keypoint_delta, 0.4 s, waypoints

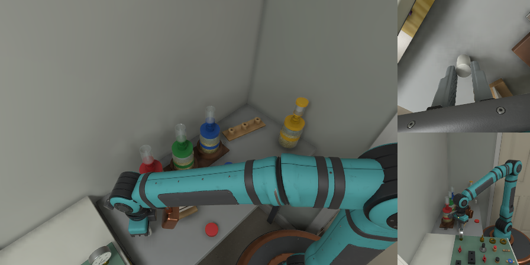R -180 772 308, 0 100 0, -6 0 100, 21. Camera 1595, -1 73 68, 100 2 0

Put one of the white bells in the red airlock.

R500451500500499505500499496
